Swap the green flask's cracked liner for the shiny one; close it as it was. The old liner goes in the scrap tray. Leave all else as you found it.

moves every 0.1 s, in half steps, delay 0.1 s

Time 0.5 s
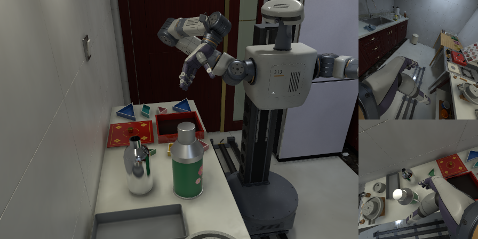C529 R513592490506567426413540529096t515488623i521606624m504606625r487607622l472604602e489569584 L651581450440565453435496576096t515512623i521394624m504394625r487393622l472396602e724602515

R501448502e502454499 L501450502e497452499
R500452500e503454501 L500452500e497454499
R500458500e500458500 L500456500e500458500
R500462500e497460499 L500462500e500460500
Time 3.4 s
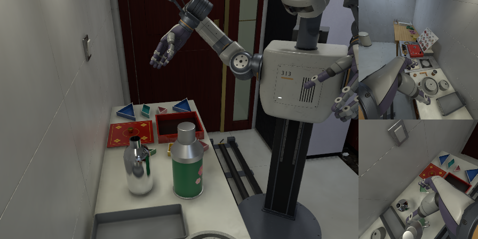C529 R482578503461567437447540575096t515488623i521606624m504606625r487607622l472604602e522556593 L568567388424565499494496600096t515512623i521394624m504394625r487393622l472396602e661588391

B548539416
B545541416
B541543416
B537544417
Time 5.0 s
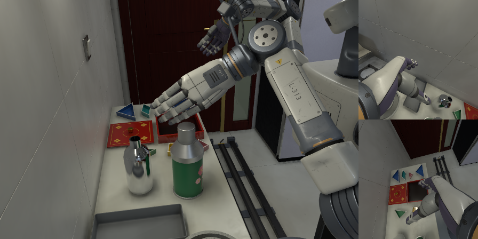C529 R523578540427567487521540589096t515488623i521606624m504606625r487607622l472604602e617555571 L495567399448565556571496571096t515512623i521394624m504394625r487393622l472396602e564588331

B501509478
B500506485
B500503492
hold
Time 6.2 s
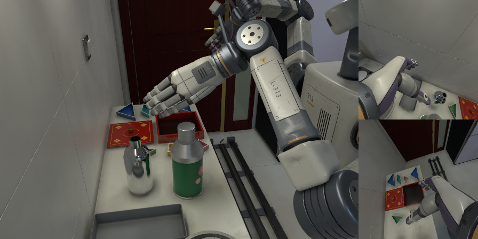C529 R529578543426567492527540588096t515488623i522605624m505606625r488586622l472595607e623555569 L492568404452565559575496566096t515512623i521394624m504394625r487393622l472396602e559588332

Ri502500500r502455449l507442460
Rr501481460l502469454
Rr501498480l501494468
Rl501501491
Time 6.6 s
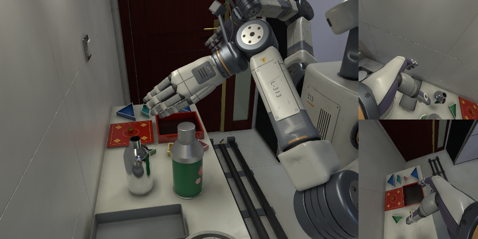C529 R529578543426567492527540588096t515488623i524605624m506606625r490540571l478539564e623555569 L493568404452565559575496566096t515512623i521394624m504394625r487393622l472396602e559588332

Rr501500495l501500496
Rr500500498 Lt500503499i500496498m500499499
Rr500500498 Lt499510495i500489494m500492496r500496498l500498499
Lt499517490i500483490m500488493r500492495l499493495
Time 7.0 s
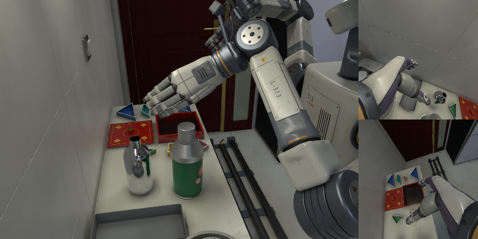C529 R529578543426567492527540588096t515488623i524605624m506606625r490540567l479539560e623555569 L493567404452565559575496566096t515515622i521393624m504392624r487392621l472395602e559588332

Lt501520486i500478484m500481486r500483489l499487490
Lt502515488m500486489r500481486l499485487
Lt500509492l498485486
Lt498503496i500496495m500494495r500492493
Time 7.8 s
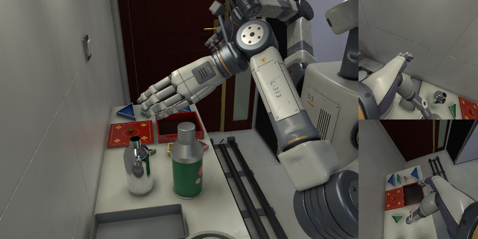C529 R529578541426567489522539589093t515492624i524599626m506601625r490540566l479539560e623556569 L493569405452564560575496566096t514536606i521370607m504370608r487370605l470376585e559589331

R471526438516442503500t500506500i500495500m500495500 L520578521512508511500
R464532423518428504500i500500499 L526598527516510516500
R460536416518420509500t500509501i500494500m500496500r500500499l500500499 L530610532518510517500e537592467
R459536415516418511500t500503500i500498500m500497500r499500500l500501500 L532612534520510515500
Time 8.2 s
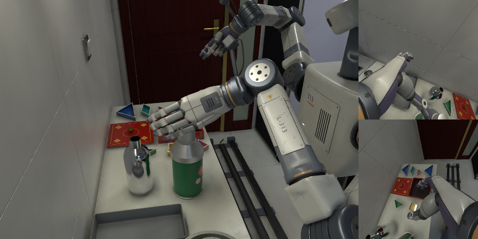C529 R522585525436567463474527593080t515500624i524593625m506595625r490540566l479539560e615567576 L498588410449552569579497561096t515536606i521370607m504370608r487369604l469376585e564606325

R459536415515418514500t500510501i500495501m500495500r500500499l500500499 L533614535520512515500
R457538413512420517500t500498500i500501500m501500500r500500501l500500501 L530614534520512516500
R455540408508418518500 L530616534520512515500e558604491
R456542405506420519500m500501500 L530614532521512514500e565596498
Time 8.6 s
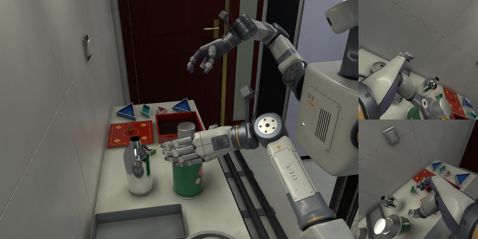C529 R514593505460566437423514563073t515504625i524592626m507592625r490540566l478539560e602585581 L505612418451536579585498553096t515536606i521370607m504370608r487369604l469376585e575628322

R457548403504428518500 L530614534521512514500e571598504
R461554401501438516500 L528614535519510513500e575598515
R465562402500454513500 L521614539518510511500e573596529
R472566404499468509500 L516614543518510511500e571594542
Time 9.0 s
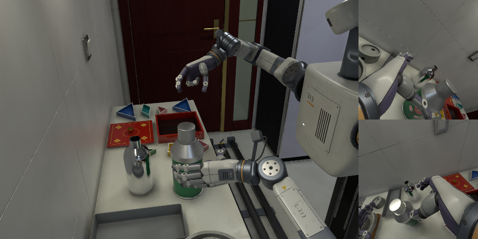C529 R507604483485564425402502521076t515502625i524592625m506592625r490540566l478539560e581607578 L511635426455519587589499546096t515536606i521370607m504370608r487369604l469376584e590648325

R482556422499482504500 L507608548516508510500e556588555
R492542444499492503500 L501600552511506507500e549586570
R498522473 L494576546506502504500l500499499e540574571
R500508494500500500500 L491552537503500501500e525550557
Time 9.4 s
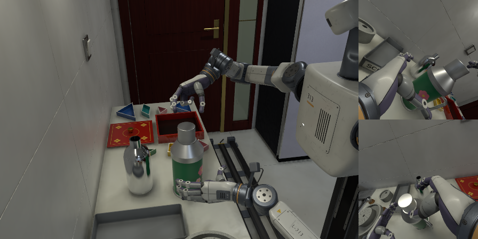C529 R504613470490563423401500513076t515502625i524592625m506592625r490540566l478539560e569620571 L511656437459509591591500542096t515536606i521370607m504370608r487369604l469376584e601666339

L494526519
hold
L497500499
hold
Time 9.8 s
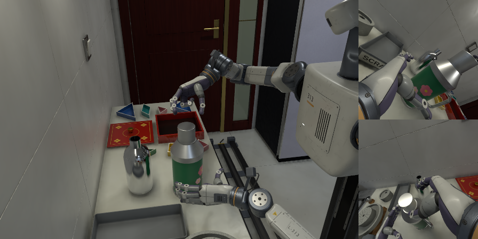C529 R504613471490563423401500513076t515502625i524592625m506592625r490540566l478539560e569620571 L510659439458509591591500542096t515536606i521370607m504370608r487369604l469375583e602669343

hold
hold
hold
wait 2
R499500503 L490502520
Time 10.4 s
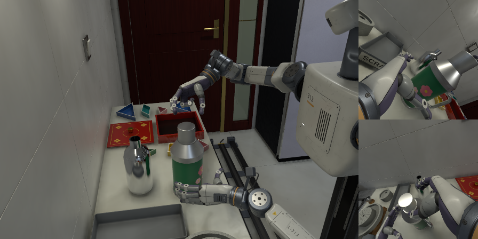C529 R504613471490563423401500513076t515502625i524592625m506592625r490540566l478539560e569620571 L510659439458509591591500542096t515536606i521370607m504370608r487369604l469375583e602669343

L480504542
L475506557
L473506558e464514552
L475504552e467508547
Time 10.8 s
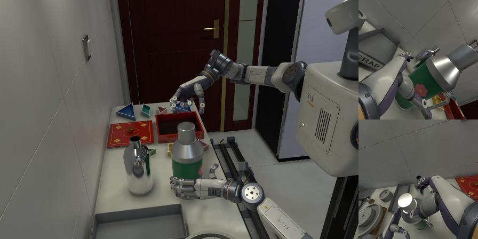C529 R504613471490563423401500513076t515502625i524592625m506592625r490540566l478539560e570620571 L505660450459509591591500542096t515536606i521370607m504370608r487369604l469375583e596673353

L479504545e474506542
L488504527
hold
hold
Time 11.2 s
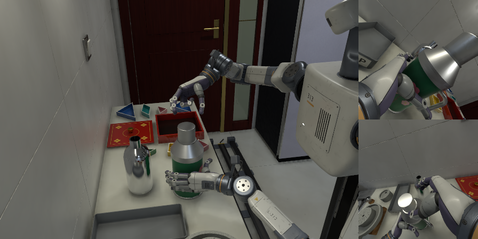C529 R504613471490563423401500513076t515502625i524592625m506592625r490540566l478539560e570620571 L502661456458509591591500542096t515536606i521370607m504370608r487369604l469375583e593673358

hold
hold
R500500500 Lt493498504i502507508m500507509r498507508
Lt483484511i501507508m500508509r499507508
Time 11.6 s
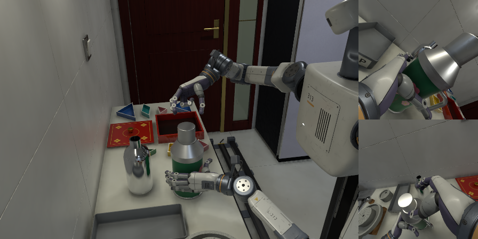C529 R504613471490563423401500513076t515502625i524592625m506592625r490540566l478539560e570620571 L502661456458509591591500542096t514536607i521371608m504371610r487370606l469375583e593673358

Lt484475514i501516510m500515508r499520510
Lt491473512i500521510m500520507r500521509
Lt501471508i500522508m500519506r501522507
Lt502471504i499521506m500516505r501520505
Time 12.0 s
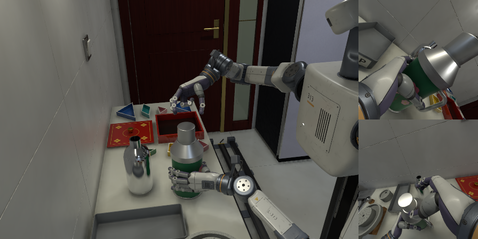C529 R504613471490563423401500513076t515502625i524592625m506592625r490540566l478539560e570620571 L503660456458509591591500542096t499514620i522391621m504391620r486391617l469375583e593673358

L498500501t501478503i499522504m500517504r501522503
Li499523504m500519503r501522503
Lt498482502i498523503r501522502
Lt499477504i498523502m499509501r501522501
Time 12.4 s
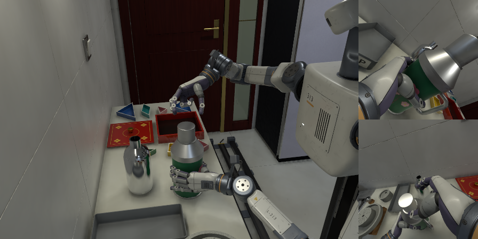C529 R504613471490563423401500513076t515502625i524592625m506592625r490540566l478539560e570620571 L502660456458509590591500542096t501516618i522400623m504399624r487400620l469375583e592673358

Lt499474505i498523501m499505500r501522501
Li498523501m500503500r501522500
R501502497
R499514485
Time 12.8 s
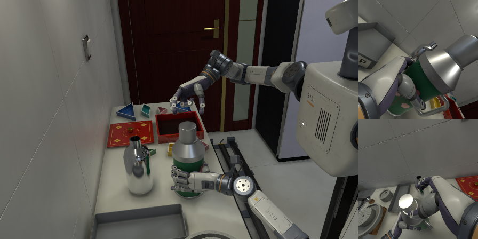C529 R504613471490563423401500513076t515502625i524592625m506592625r490540566l478539560e569620571 L502660456458509590591500542096t501517618i522402623m504400624r486402620l469375583e593673358

R496526470
R495536460
R496540457
R498536461
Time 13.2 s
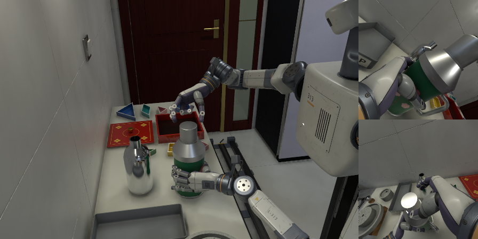C529 R504620463490563423401500513076t515502625i524592625m506592625r490540566l478539560e564627566 L503660456458509591591500542096t501517619i522402623m504400624r486401620l469375583e593673358

R498530467
R498518480 Lm500507501
Lm500510501
Lm500513501
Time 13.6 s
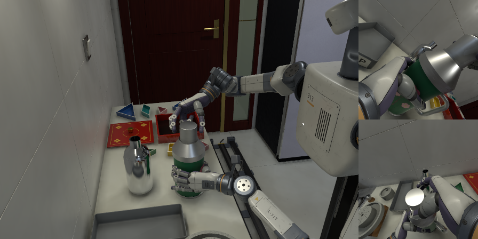C529 R503624458490563423401500513076t515502625i524592625m506592625r490540566l478539560e561631562 L503660456458509591591500542096t501517619i522401623m504400624r486401620l469375583e593673358

Lm500512501
Rt500503500i500495500m500495500
hold
Ri500495500m500495500
Rt500503500i500495500m500495500
Ri500495500m500495500
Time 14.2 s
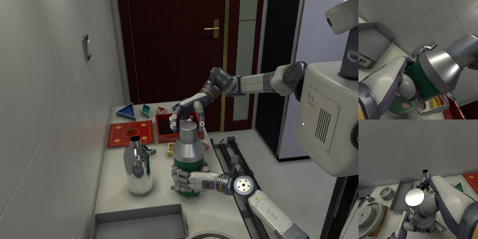C529 R503624458490563423401500513068t515505625i524587625m506587625r490540566l478539560e561631562 L503660456458509591591500542096t501517619i522401623m504400625r486401620l469375583e593673358

Rt500503500i500495500m500495500
Rt500503500i500495500m500495500
Ri500495500m500495500
Rt500503500i500495500m500495500
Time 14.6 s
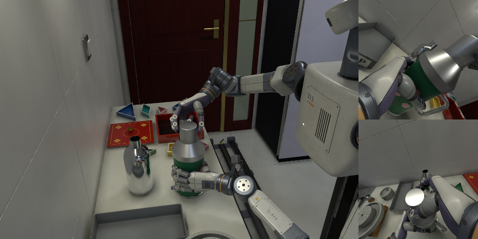C529 R503624458490563423401500513058t515508625i524581625m506581625r490540566l478539560e561631562 L503660456458509591591500542096t501517619i522401623m504400625r486401620l469375583e593673358

Rt500503500i500495500m500495500
Ri500498500m500498500r500500499l501500499
Rt500510499i499495499m500495498r500500497l501500498
Rt501518498i499492499m500492498l501500497
Rt501520498i499491499m500491498r500500497
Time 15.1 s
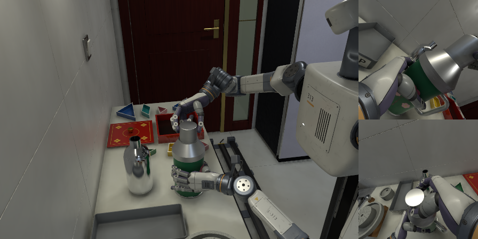C529 R503624458490563423401500513054t515510625i524578625m506579625r490540564l479539558e561631562 L503660456458509590591500542096t501517619i522401623m504400625r486401620l469375583e593673358

R500496500t501521497i499488498m500488497r500500497l501500497
R500474500r500500497
R500450500r500500497l500500498
R498432501r500500497l500500498
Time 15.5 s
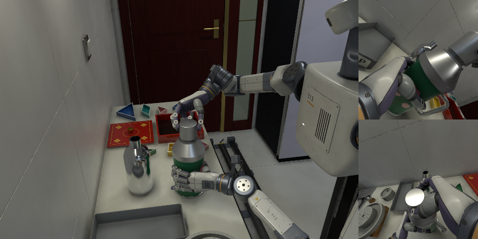C529 R503619459490563423401500513053t515510624i524578625m506578625r490540561l479539555e559629561 L503660456458509590591500542096t501517619i522401623m504400625r486401620l469375583e593673358

R490430508
R463462529r500501497l500501498
R434500549500502500500
R419528561
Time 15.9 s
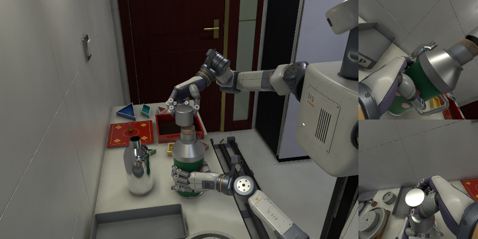C529 R496611464490564424401500513053t515510624i524577625m506578625r490540558l479540553e557625562 L503660456458509591591500542096t501517619i522401623m504400625r486401620l469375583e593673358

R419538561500504500500r500501499l500501498
R423550559
R431562552
R444580542500502500500r499501499l500501499
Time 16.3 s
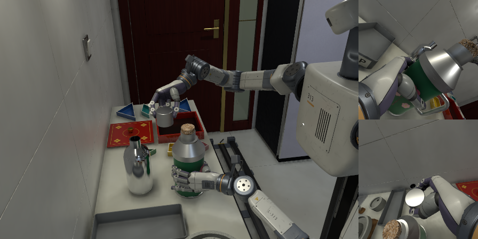C529 R480621476489564424401500515053t515510624i524577625m506578625r490541557l478541551e562627564 L503660456458509591591500542096t501517619i522401623m504400625r486401620l469375583e593673358

R458592531
R475600519
R487608511500502500500r500501499
R495610504
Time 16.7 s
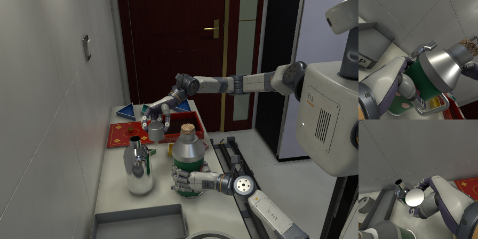C529 R473642481488564424401500515053t515510624i524577625m506578625r490542556l478542551e567632565 L503660456458509591591500542096t501517619i522401623m504400625r486401620l469375583e593673358

R498610501
R499610498
R501606497
R500594500
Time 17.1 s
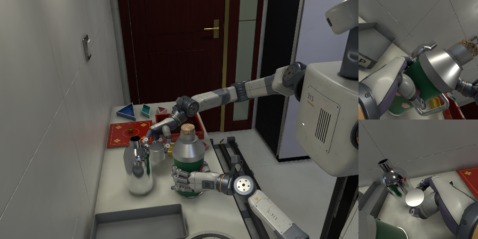C529 R473665481488563424401500516053t515510624i524577625m506578625r490543556l478542550e570640563 L503660456458509591591500542096t501517619i522401623m504400625r486401620l469375583e593673358

R500582500
R500562500
R500540500
R500518500
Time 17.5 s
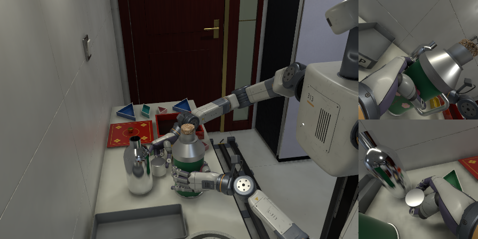C529 R473679481488563424401500516053t515510624i524577625m506578625r490543556l478542550e572644560 L503660456458509591591500542096t501517619i522401623m504400625r486401620l469375583e593673358

hold
hold
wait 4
R499500498t501511499i500495499m500494499
Rt499500500i500499500m500499500
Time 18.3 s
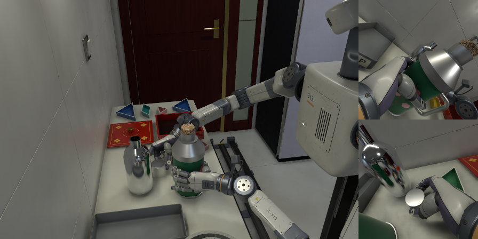C529 R473680481488564424401500516053t515510624i524577625m507578625r490543556l478542550e572645560 L503660456458509591591500542096t501517619i522401623m504400625r486401620l469375583e593673358

Rt500498500i500502500m500502500
Rt500496500i500505500m500504500
Rt500493500i500511500m500511500r500499502l500499501
Rt500494500i500510500m500510500r500498506l501498505
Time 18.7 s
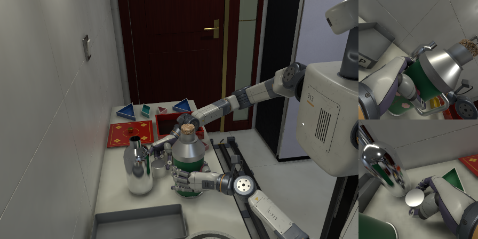C529 R473680481488564424401500516063t515505624i524583625m507582625r490542556l478542551e572645560 L503660456458509591591500542096t501517619i522401623m504400625r486401620l469375583e593673358

Rt500499500m500507500r500499505l500499504
Rt500502500i500502500m500502500r500499503l501498504
R501490510r500500502l500499504
R504472530r500500502l501499504
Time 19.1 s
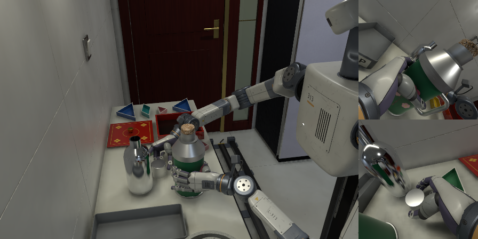C529 R473679481488564424401500516071t515504624i524589625m507589625r490541561l478539556e572644561 L503660456458509591591500542096t502517619i522401623m504400625r486401620l469375583e593673358

R506446544503500501500t500501500r500500502
R509420547506500500500r500500502
R509396539512500498500r500500502l500500501
R508382523518500496500r500500502
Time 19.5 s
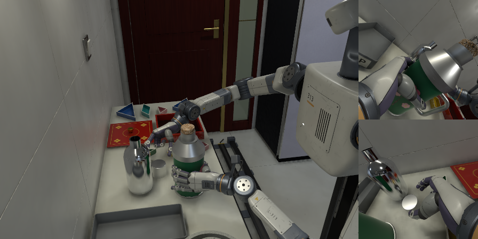C529 R475663491488567427401500516070t515504624i524589625m507589625r490541564l479539559e574632569 L503660456458509591591500542096t502517619i521401623m504400625r486401620l469375583e593673358

R504374513520500496500r500500502
R506370511522500495500
R507372508522502495500
R506372506522506497500
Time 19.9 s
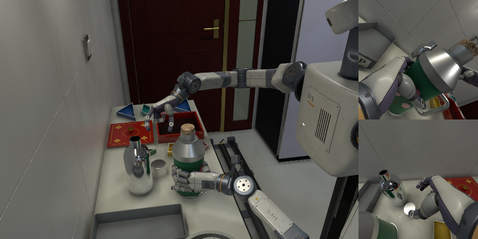C529 R476636494489578438402500517070t515504624i524589625m507589625r490541566l478539559e569622570 L503660456458509590591500542096t502517619i521401623m504400625r486401620l469375583e593673358

R511380496523522494500
R520394485526546489500
R525422473523568488500
R527454461520580489500e395456417
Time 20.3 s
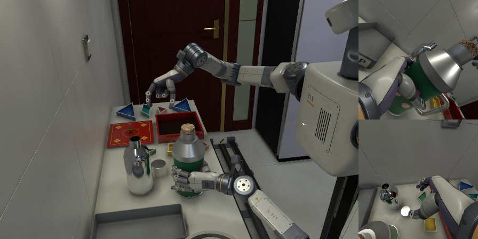C529 R480614492479588457411501546070t515504624i524589625m507589625r490541566l478539559e552616561 L503660456458509590591500542096t502517619i521401623m504400625r486401620l469375583e593673359

R523480463514576491500e414442425
R517492469510560492500e443420449
R513502475506548492500e469396470 Le499502498
R512504479504542492500e483380474
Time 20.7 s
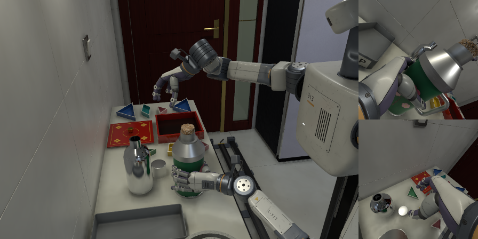C529 R484612486468592477442500581070t515504624i524589625m507589625r490541566l478539559e539599549 L503660456458509591591500542096t502517619i521401623m504400625r486401620l469375583e593674359

R512502479504546492500e490366463
R515500474503554491500e490360438
R516498472505562490500e489368417
R517500467504570488500e491384398
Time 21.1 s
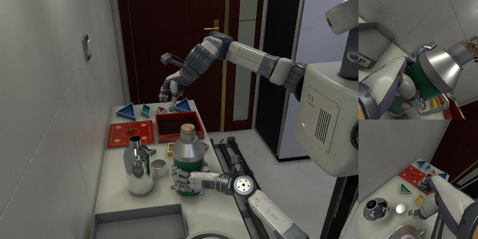C529 R487612482468594492477500597070t515504624i524589625m507589625r490541566l478539559e537571537 L503660456458509590591500542096t502517619i521401623m504400625r486401620l469375583e593674359

R520500464502580487500e496400386
R521500461499586485500e499422382
R521500461495586485500e502444392
R521502461493586485500e502462405
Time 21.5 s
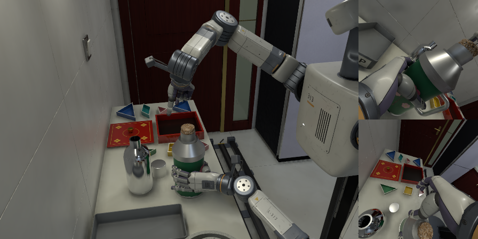C529 R492612475478597509537500593070t515504624i524589625m507589625r490541566l478539559e537554513 L503660456458509591591500542096t502517619i521401623m504400625r486401620l469375583e593674359

R522502463491586486500e501478422
R520502464490584489500e499492441
R520502464488584489500e496506468
R522502465487584492500e488518502
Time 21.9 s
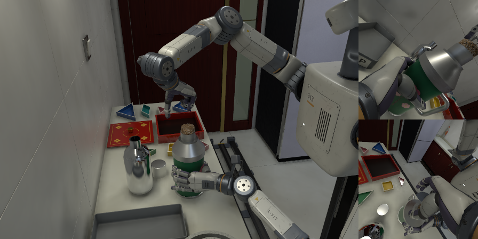C529 R497612467493599512585500552070t515504624i524589625m507589625r490541566l478539559e536551500 L503660456458509590591500542096t502517619i521401623m504400625r486401620l469375583e593674359

R523504467485586494500e490516528
R523506469484586497500e495514550
R523506469485582499500e501514565
R519520475487562498500e498520564
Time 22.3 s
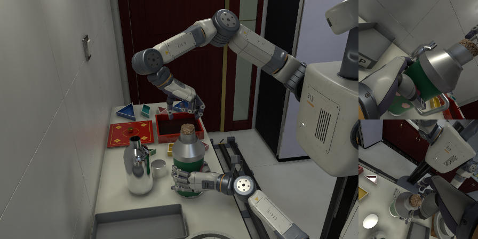C529 R502613459500600504600501492070t515504624i524589625m507589625r490541566l478539559e535554508 L503660456458509591591500542096t502517619i521401623m504400625r486401620l469375583e593674358

R510540486491536499500e494522546
R504554494496514499500e489530531
R501554497498504501500e486536521
R500550500e486534515
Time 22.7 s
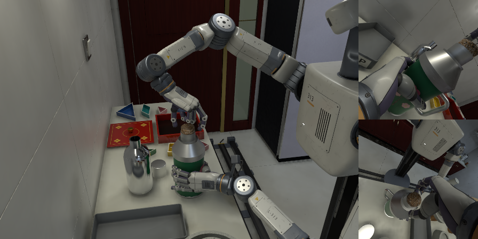C529 R503623457500600500597500476070t515504624i524589625m507589625r490541566l478539559e533560515 L503660456458509591591500542096t502517619i521401623m504400625r486401620l469375583e593674359

R501546502
R500532500
hold
hold
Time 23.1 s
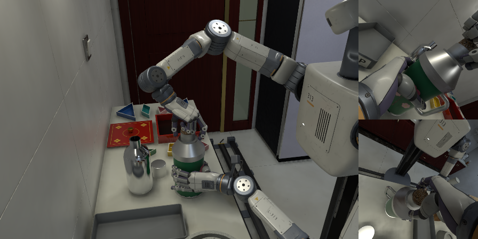C529 R503629457500600500597500476070t515504624i524589625m507589625r490541566l478539559e532564516 L503660456458509591591500542096t502517619i521401623m504400625r486401620l469375583e593673359

hold
Rt500509500i500491500m500492500
Rt500513500i500487500m500488500
Rt500512500i500487500m500488500
Rt500511500i500490500m500489500
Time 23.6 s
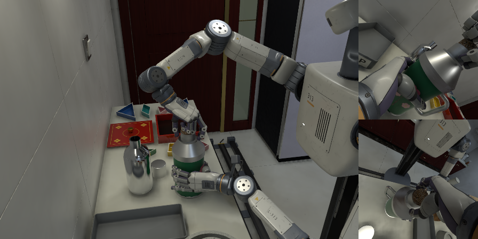C529 R503629457500600500597500476052t515514624i524579625m507580625r490541566l478539559e532564516 L503660456458509591591500542096t502517619i521401623m504400625r486401620l469375583e593673359

Rt500498500i500495500m500495500
Rt500501500i499499500m500499500
Rt502523495i498489498m499490497r500500499l501500499
Rt504544485i498480495m499481493r500500497l501500497
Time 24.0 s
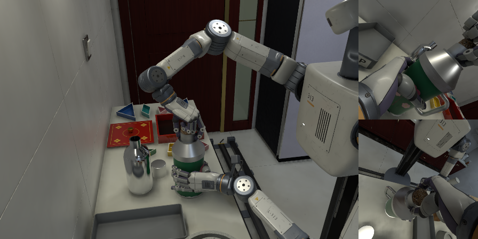C529 R504629457500600500597500476044t515516624i523575625m506575625r490541566l479539559e532564516 L503660456458509590591500542096t502517619i521401623m504400625r486401620l469375583e593673359

R498502501t506553476i497473491m499475489
R500508500500502500500t506549479i497474492m499476490r500500497
R500512500500508500500i497472492m499474490r500500497l501501498
R500512500500518500500t506544483i498475493m499476492l501501498
